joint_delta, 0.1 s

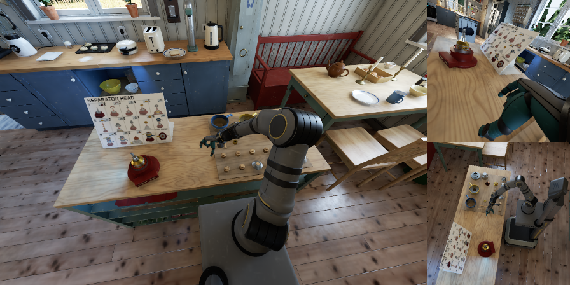R joints 30 33 31 115 54 33 -82, 452 123 96, -25 33 -91, 77 63 2, 45, tips 13 0 104, 13 78 105, 5 36 62. Torso joints 559. Base. Head -8 52. Camera 14 148 724, 61 -9 -79, -15 -99 0

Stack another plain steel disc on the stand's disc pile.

R582501464507471566443499t500500500i500500500m500500500 B500500500
